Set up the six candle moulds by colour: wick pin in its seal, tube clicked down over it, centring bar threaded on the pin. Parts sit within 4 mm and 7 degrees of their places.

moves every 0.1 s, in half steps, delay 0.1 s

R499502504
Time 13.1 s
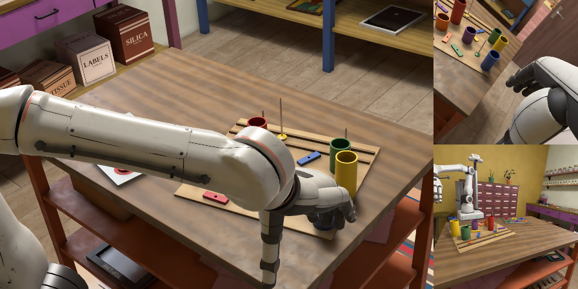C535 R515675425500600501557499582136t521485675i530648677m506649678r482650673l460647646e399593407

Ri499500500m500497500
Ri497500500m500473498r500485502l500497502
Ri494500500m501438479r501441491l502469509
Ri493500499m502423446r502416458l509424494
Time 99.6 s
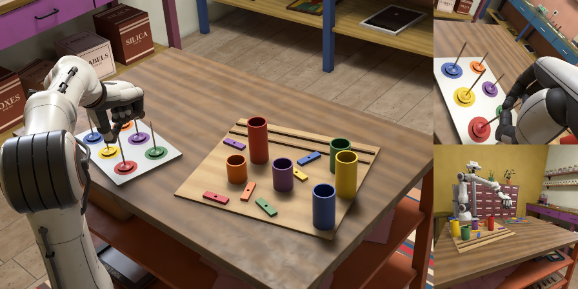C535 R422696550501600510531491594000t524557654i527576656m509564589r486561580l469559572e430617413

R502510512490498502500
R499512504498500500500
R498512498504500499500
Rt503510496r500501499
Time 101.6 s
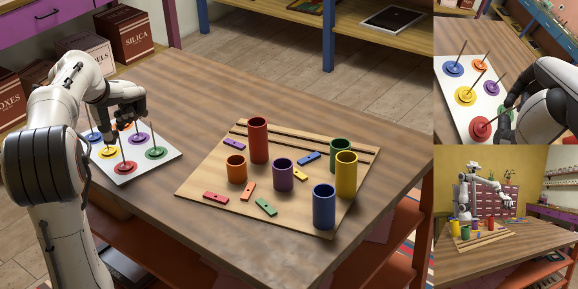C535 R422697550501600508531492595004t524549655i526585657m509562602r486557588l470555581e430617414

R498452502r500501505l501500503
R498438502m500501502
R499446504
R499466504
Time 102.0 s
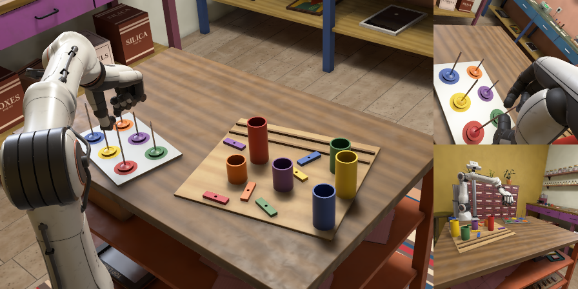C535 R422685550501600508531492595003t524549655i526585657m509562605r486557594l470556585e430617412

R501486504
hold
hold
hold
hold
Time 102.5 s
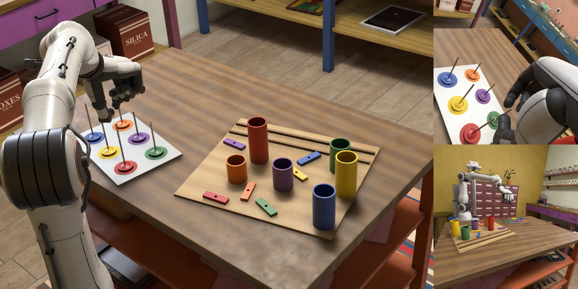C535 R422682550501600508531492595003t524549655i526585657m509562605r486557594l470556585e430617412

Rt500495506i499505507m499500506
Rt500479518i497526519m498503527
Rt498455522i504549521m497532558
Rt498449515i507552511m498577563
Rt499460503i507534500m501574541
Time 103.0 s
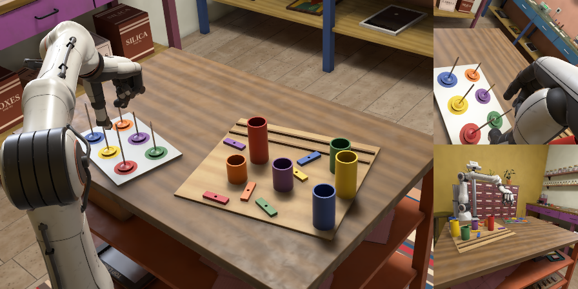C535 R422682550501600508531492595063t523516676i526625679m507577652r486557594l470556585e430617412

Rt499480498i506514498m503552513
Rt499490497i503505498m503522500
Ri502502500
hold
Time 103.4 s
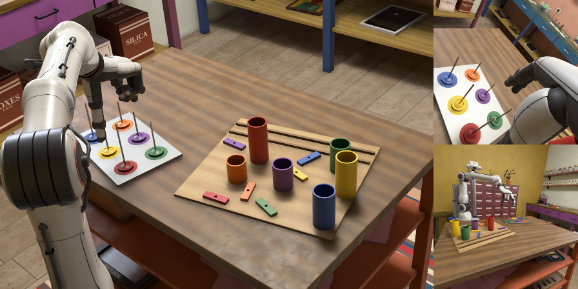C535 R422682550501600508531492595136t522486676i533646678m509647678r486557594l470556585e430617412

Rt500499500
hold
hold
hold
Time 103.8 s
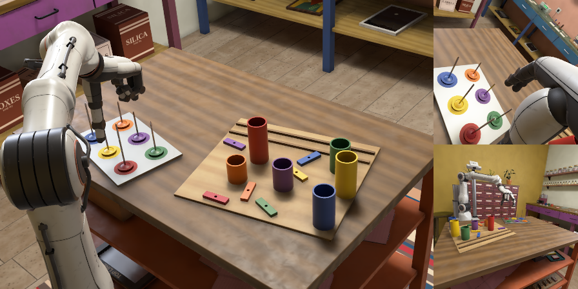C535 R422682550501600508531492595136t521484675i533649677m509649678r486557594l470556585e430617412

hold
R508498500500506500500t500505501i500491501m500494500
R520492498498512500500t500511501i500485501m500488500
R539490493498520500500t500511501i500486501m500487500
R559496489498528500500t500513500i500488500m500487500
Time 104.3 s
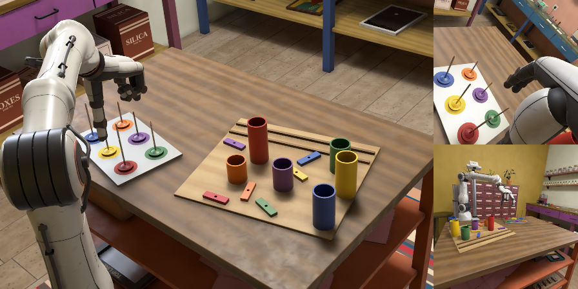C535 R425680549501600507537493593125t522492677i533636678m509640678r486557594l470556585e430617411

R569500487498532500500t499512500i500488500m500487500
R570502485496534501500t499513500i500489500m500488500
R570504485496534499500t500513500i500488500m500488500
R569506487498534498500t500512500i500488500m500488500
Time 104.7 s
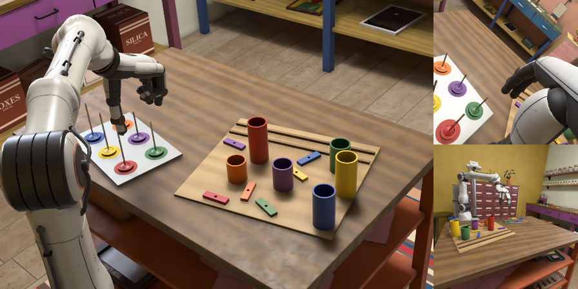C535 R438679545501600506556495583098t521506677i533623678m509626678r486557594l470556585e430617411

R571508487498536498500t500511500i500488500m500488500
R572508484496536499500t500510500i500488500m500488500
R570508485496534499500t500510500i500495500m500489500
R573510486496534501500t500509500i500495500m500495500
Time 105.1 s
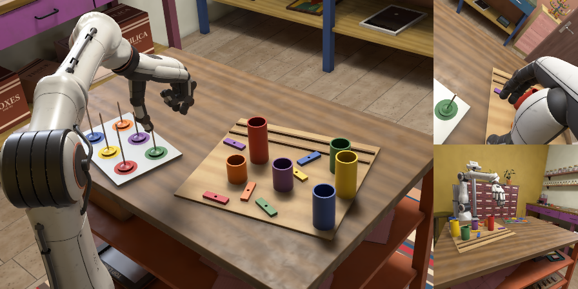C535 R454680541502600504575496566068t521520677i533608678m509611678r486557594l470556585e430617412

R571514487496534501500t500502500m500497500
R571516487498536498500t500503500
R572520484498536498500i500498500m500498500r500500499
R572526484496534501500t501508499i500496499m500495499r499500497l500500497
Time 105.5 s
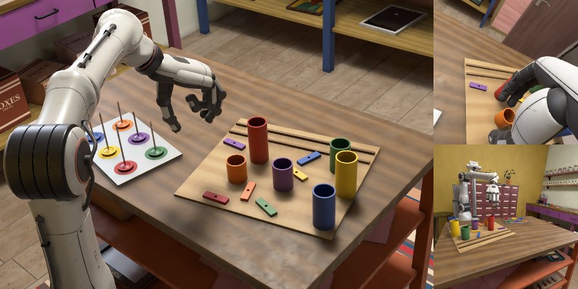C535 R469682537501600502590498544056t521527677i533604678m509604678r486557594l470556585e431617416

R568534485496534501500t500501500i500499500m500499500r499500500l500499500
R567546487498532498500i500502500m500501500r500500501l500500501
R553556490498526498500
R537560493498518500500
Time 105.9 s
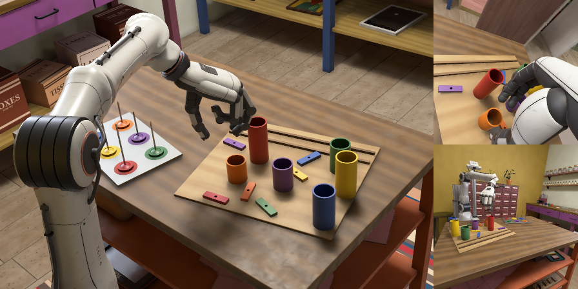C535 R487691532500600501599500517052t521530677i533603678m509603677r486557594l470555585e433618424

R520552498500510498500
R506536501500504498500
R500518502
hold
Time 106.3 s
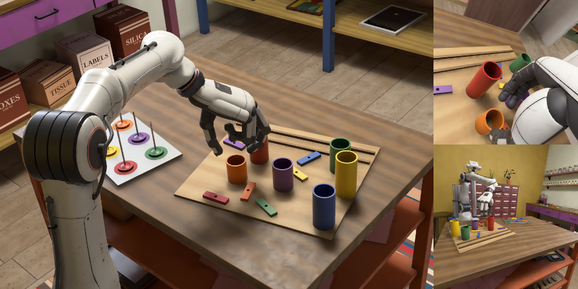C535 R490700531500600500599500510053t521529677i533604678m509604678r486557594l470556585e434619426

hold
hold
R499514504
R499526504
